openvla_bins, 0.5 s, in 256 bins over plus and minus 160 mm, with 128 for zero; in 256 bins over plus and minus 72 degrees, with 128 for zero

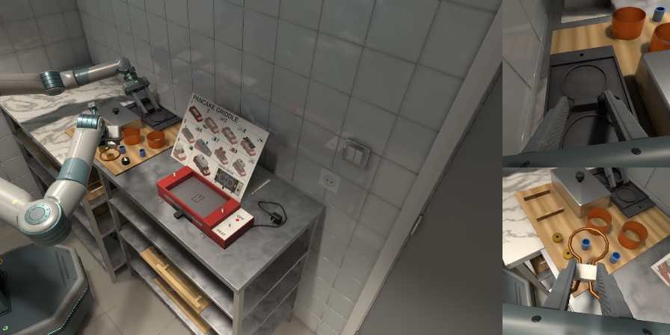R -540 -99 1341, -14 12 98, 99 -5 14, 33. L -509 -294 1758, 53 85 4, -67 45 -59, 59. Base. Camera 981, 5 -76 -65

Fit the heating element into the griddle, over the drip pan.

128 128 128 128 128 128 46 128 128 128 128 128 128 51 128 128 128
